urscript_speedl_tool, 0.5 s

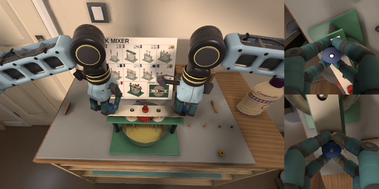R 131 370 248, 0 100 -1, 19 1 98, 0, tips 19 -7 131, 19 8 130, -19 8 131, -19 -8 130. L -109 370 254, 0 100 0, 43 0 90, 0, tips 19 7 130, 19 -8 130, -19 -7 130, -19 8 130. Base. Head 0 50. Camera 1428, 0 77 64, 100 0 0

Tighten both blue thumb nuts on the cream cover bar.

speedl(in_tool([-0.001, -0.001, 0.000, 0.00, 0.01, 2.03]), a=5) # right
rq_move(253) # right
set_thumb([-0.001, -0.002, 0.000]) # right
set_index([0.000, 0.000, 0.000]) # right
set_middle([0.000, 0.000, 0.000]) # right
set_ring([0.000, 0.000, 0.000]) # right
speedl(in_tool([0.001, 0.001, 0.000, 0.00, 0.01, 0.98]), a=5) # left
rq_move(255) # left
set_thumb([0.000, 0.000, 0.000]) # left
set_index([0.000, 0.002, 0.000]) # left
set_middle([0.000, 0.002, -0.001]) # left
set_ring([0.000, -0.002, -0.001]) # left
set_base([0.000, 0.000, 0.000])
set_head([0.00, 0.00])
